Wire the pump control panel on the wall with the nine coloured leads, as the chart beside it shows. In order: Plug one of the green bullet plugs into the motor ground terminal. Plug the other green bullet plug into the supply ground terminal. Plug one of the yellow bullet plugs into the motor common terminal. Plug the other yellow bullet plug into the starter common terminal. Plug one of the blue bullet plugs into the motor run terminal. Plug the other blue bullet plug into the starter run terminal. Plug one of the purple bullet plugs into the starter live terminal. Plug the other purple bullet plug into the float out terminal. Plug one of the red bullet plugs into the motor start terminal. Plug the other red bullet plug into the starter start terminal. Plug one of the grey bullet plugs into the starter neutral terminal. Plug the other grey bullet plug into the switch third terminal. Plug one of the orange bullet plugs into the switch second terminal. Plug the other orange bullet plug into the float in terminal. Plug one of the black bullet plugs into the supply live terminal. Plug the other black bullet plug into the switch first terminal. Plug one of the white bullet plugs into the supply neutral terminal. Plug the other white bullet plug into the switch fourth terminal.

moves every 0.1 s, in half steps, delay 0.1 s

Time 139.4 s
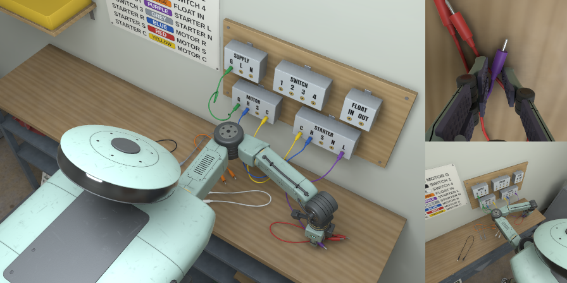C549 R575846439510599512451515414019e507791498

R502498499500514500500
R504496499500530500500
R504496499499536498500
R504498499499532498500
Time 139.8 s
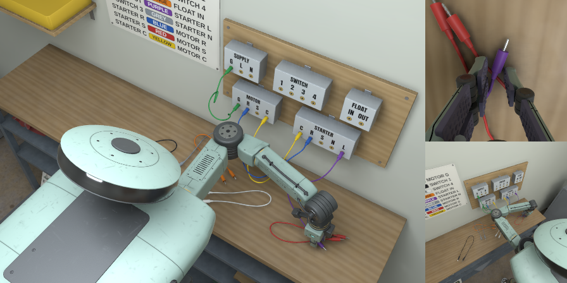C549 R576846439512599510439515422020e506791498

R503502500500522500500
R501504502500512500500
R501504502500506500500
hold
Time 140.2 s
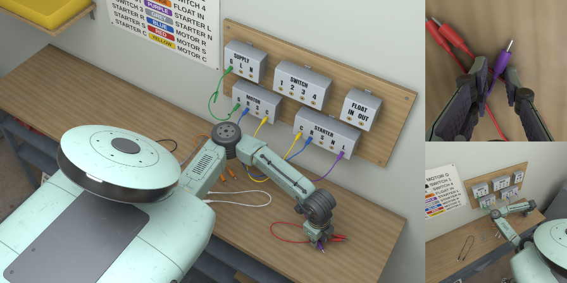C549 R576846439514599508429515432020e505792499

hold
hold
hold
hold
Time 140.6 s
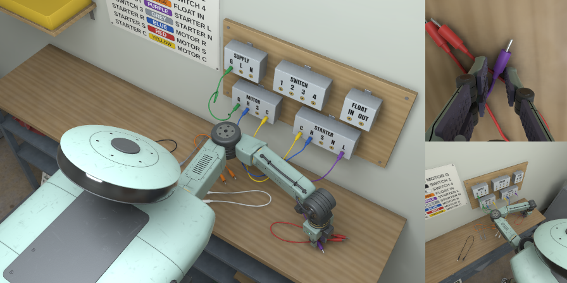C549 R576846439514599508428515432020e505792499

R501504502502500499490
R501504502502500499490
R501504502500498500490
R500502500500498500493
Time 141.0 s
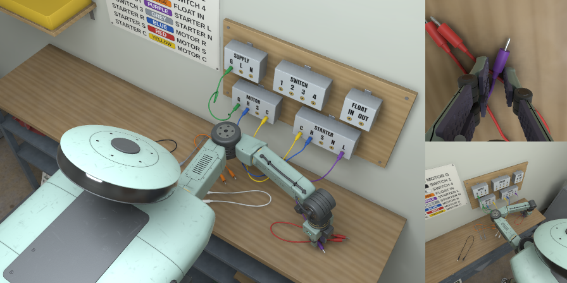C549 R576846439514599508428516432012e505792499

R500500500500500500494
R500502500500500500494
R501500502500500500494
hold
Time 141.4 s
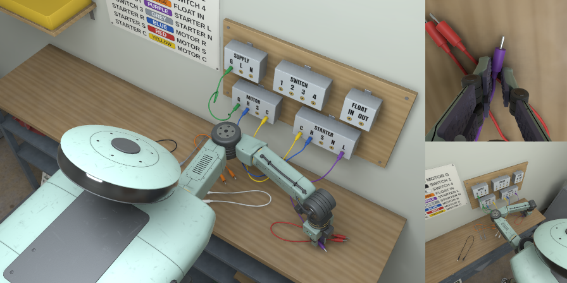C549 R576846439514599508428516432011e505792499

hold
hold
hold
hold
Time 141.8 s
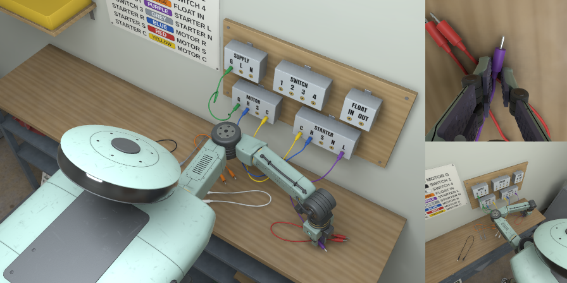C549 R576846439514599508428516432011e505792499

R499496498
R500492497e502486499
R502488490497502503500e506490498
R506486479493504504500e514496491
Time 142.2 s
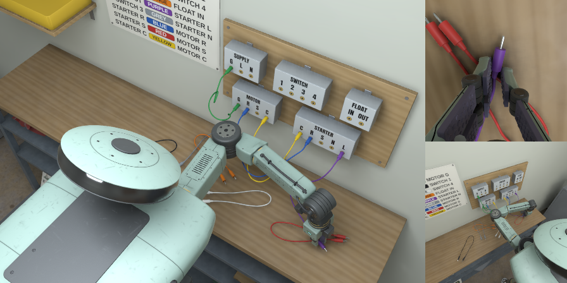C549 R576844438513599507428515432011e505790498

R507492468490508506500e519506489
R509500461486510509500
R509506467488508507500
R505512478493504504500
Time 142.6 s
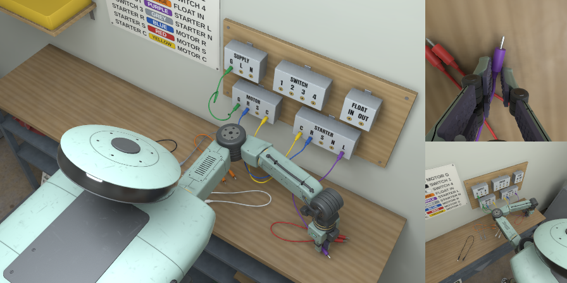C549 R578844431508600498423505436011e510793496

R501510489496502501500
R500510497
R500506500
hold
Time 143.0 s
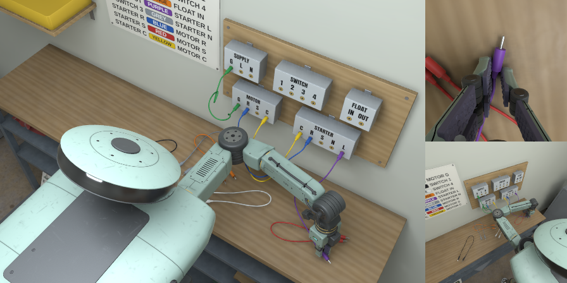C549 R578846430507600496423503437011e510794495

hold
hold
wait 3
R501500502500500500510
R501500502500500500509
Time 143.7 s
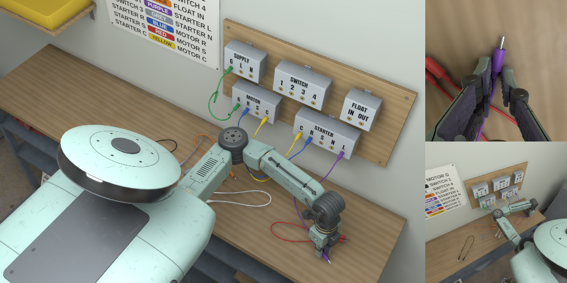C549 R578846430507600496423503437013e510794495

hold
hold
R500496500500500500514
R500490500
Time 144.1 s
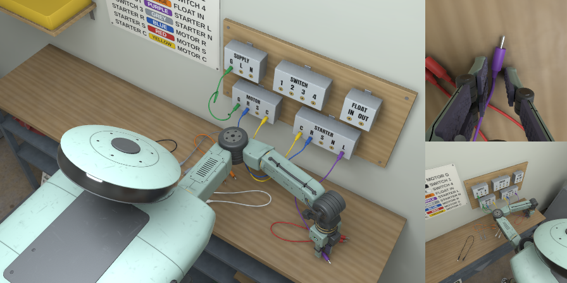C549 R578846430507600496423503437021e510794495

R500480500
R500472500
R500472500
R500480500
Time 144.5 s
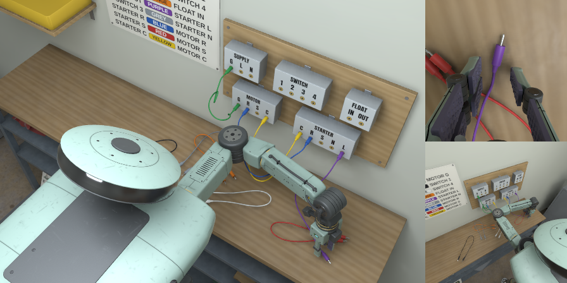C549 R578840430507600496423503437034e511792495

R500488500
hold
hold
hold
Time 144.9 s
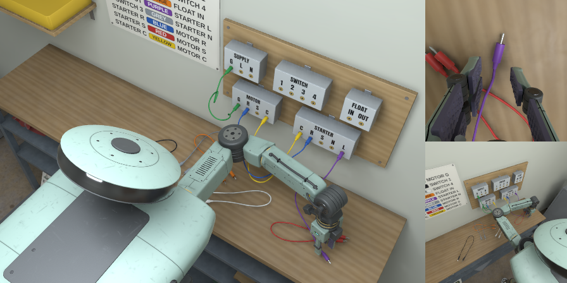C549 R578839430507600496423503437034e511791495

hold
R502502499498510501487
R504506499497522503500e502500499
R506514498497530503500
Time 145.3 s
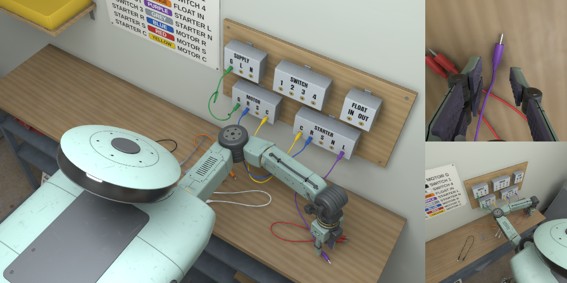C549 R579839430506600495418502442027e511792495

R507522499497530503500
R504528499497522503500
R502528499
R500522500499502498500
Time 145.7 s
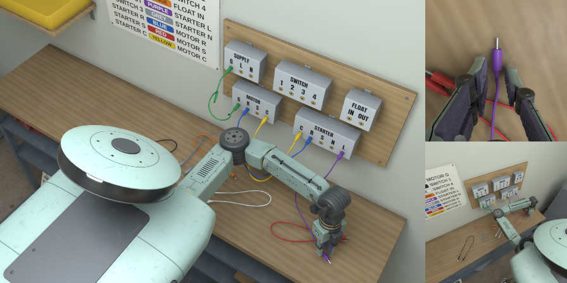C549 R580845429503600492410500456021e511795495

R500512500
R500506500
hold
hold
R500504500500500500479
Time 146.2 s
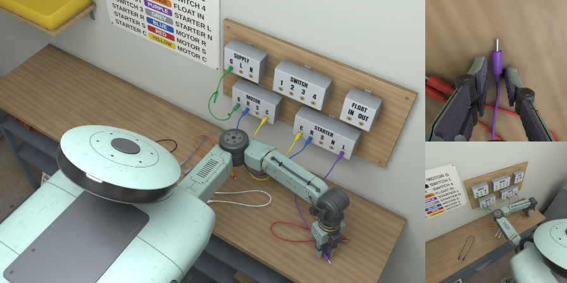C549 R580846429504600492410500456021e511796495

hold
hold
hold
R499502498
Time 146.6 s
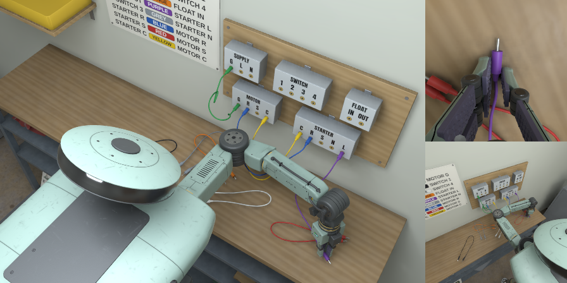C549 R580846429504600492410501456012e511796495

hold
hold
hold
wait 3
R500492500
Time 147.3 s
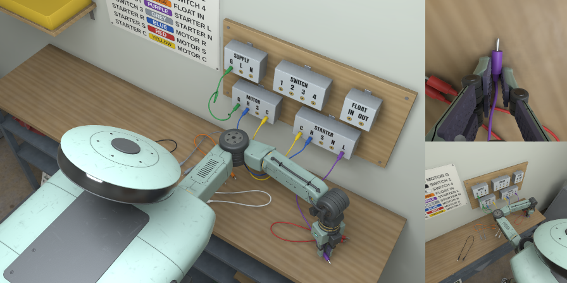C549 R580846429504600492410501456011e511796495

R500478500
R498456501500496500500
R497436503500488500500e500462503
R497418505499470498500e493450504
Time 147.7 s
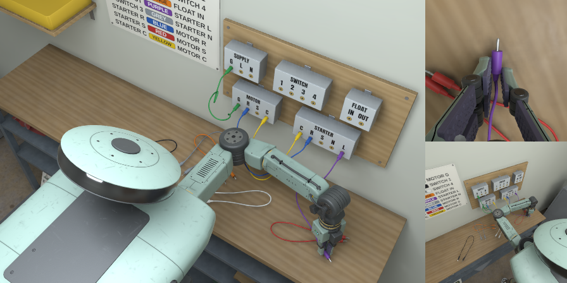C549 R580840430505600492411500454011e511792495

R495408509496452498500e490450506
R493404511493442498500e485452507
R495400509492434496500e481442505
R492400509492430496500
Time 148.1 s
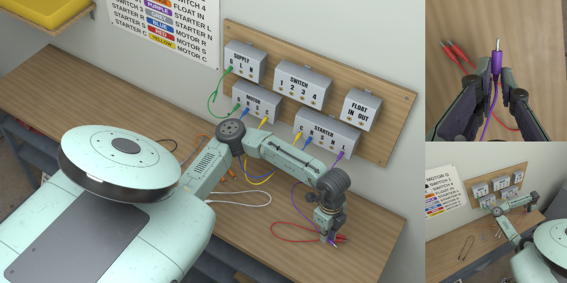C549 R579820431510599491434500425011e508780496

R493400511492432496500
R493400511489432496500
R495396509487430497500e476436497
R495400509486432499500e475432492
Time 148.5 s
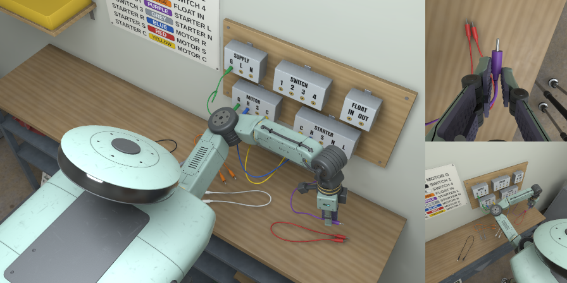C549 R577798434518598491480495402011e503767496

R493398511485432497500
R492398509483432496500
R493400511483432496500
R495398509481430495500e467436483
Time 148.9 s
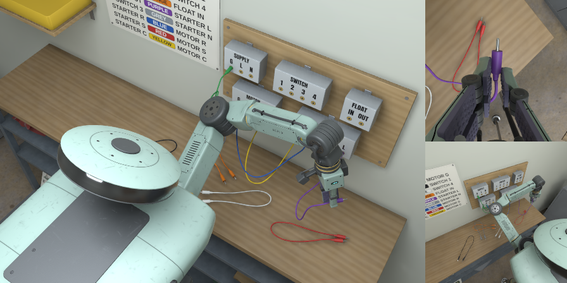C549 R576775436525596490530483406011e497754493

R495400509479434494500e466438481
R497404515479438494500e480460485
R501410523478444492500e494480490
R513430544484460493500e496490495
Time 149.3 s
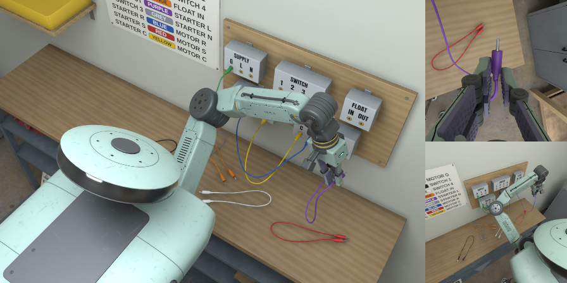C549 R575754439533594489568468434011e493745490

R523448564488474495500e495492497
R533476577493486498500
R539498580
R543514573501500502500
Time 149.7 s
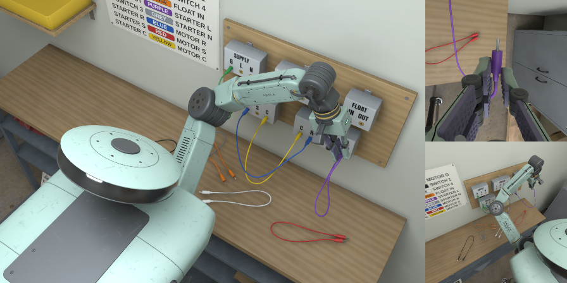C549 R580745453538592488578462450011e493745490

R540522563503500503500
R534522550504500505500
R528518539504500505500e515498493
R519510529
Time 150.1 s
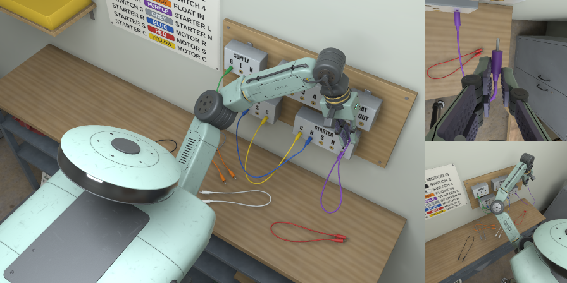C549 R588748465535593489579464449011e498747489

R513504518503500500500
hold
R501502502
hold
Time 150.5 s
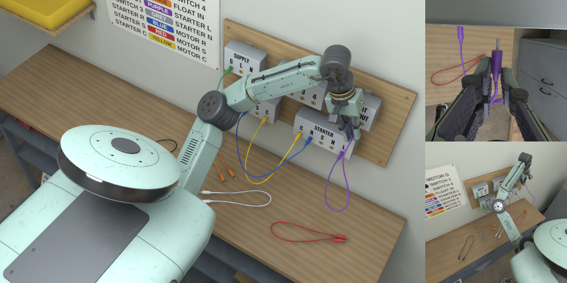C549 R590750469534593490579466449011e498747489

R500500500
hold
hold
hold
R503500503498498501500
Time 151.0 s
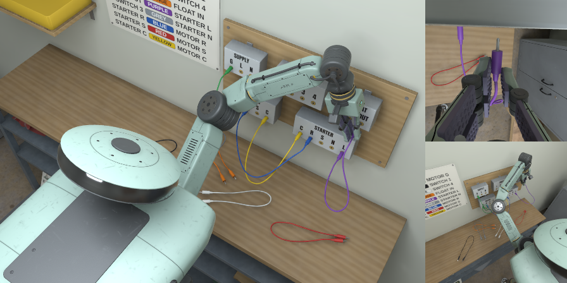C549 R590750469534593490579466449011e498747489

R506500508498496501500
R508500509498496501500
R506500510
R506500510
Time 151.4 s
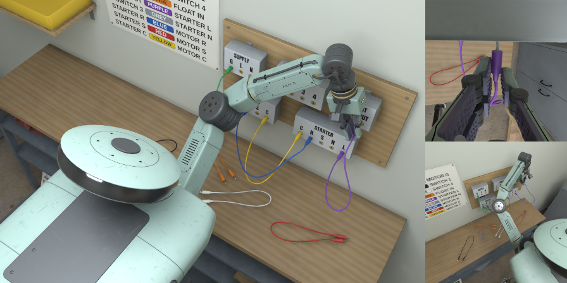C549 R591750470534594490580466451011e500747488

R506500510
R506500508
R506500510
R505500509
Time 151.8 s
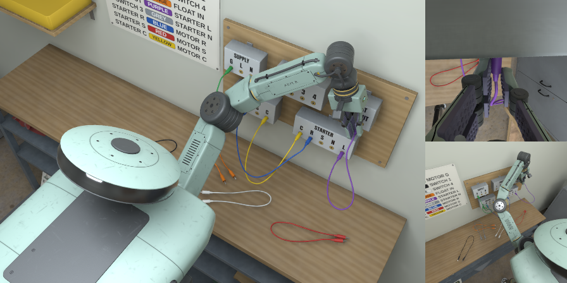C549 R593749472533594489580466451011e501747487

hold
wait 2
R501500504
R504500507
R506500510
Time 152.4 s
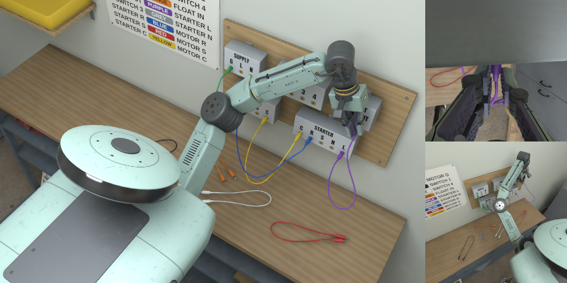C549 R593749472533594489580466451011e501747487

R507502512
R509502516
R510502518
R511502519
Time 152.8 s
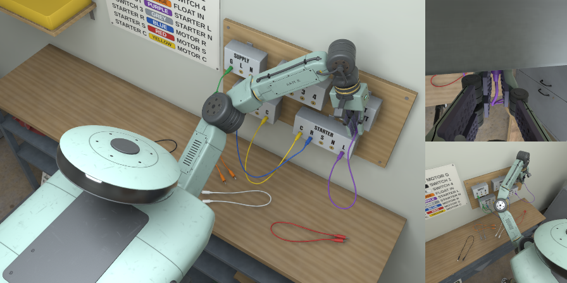C549 R594749473533594489580466451011e502747487

R510502518
R511502519
R510502518
R509502514
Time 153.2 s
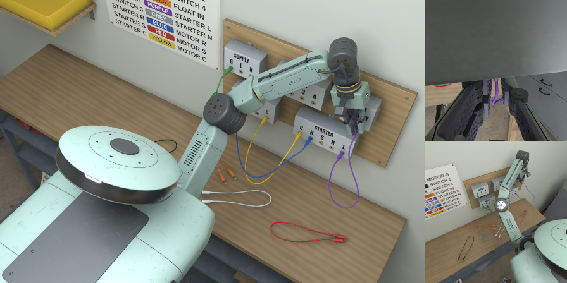C549 R594749474532594488580467451011e503747486

R507502512
R505502509
hold
R505502509
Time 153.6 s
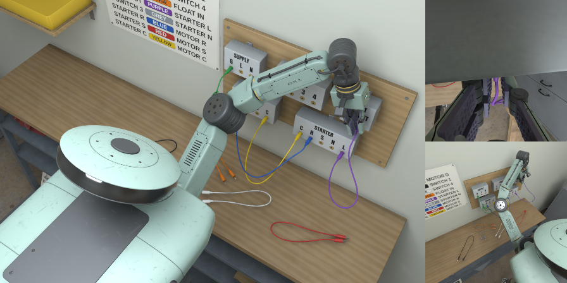C549 R594749473533594489580466451011e503747486

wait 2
R502502506
R500502503
R498502501
R497502500500498500510
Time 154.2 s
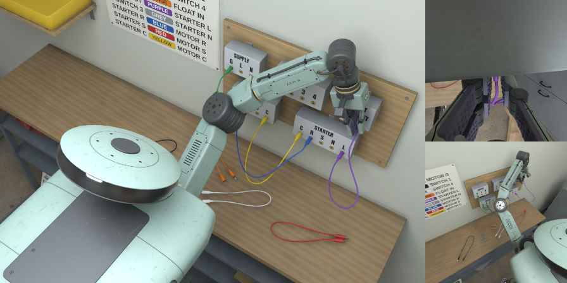C549 R594749473534594489580466451011e502747487

R497502500500498500508
hold
hold
hold
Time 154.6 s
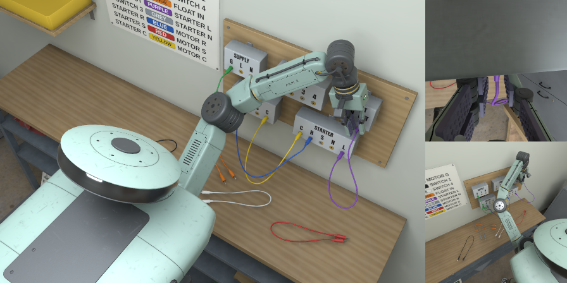C549 R594750473534594490580466452019e501747487

hold
R496492498499500498500
R492482496497502497500
R481472490495502494500
R474466478494500492500e472488508
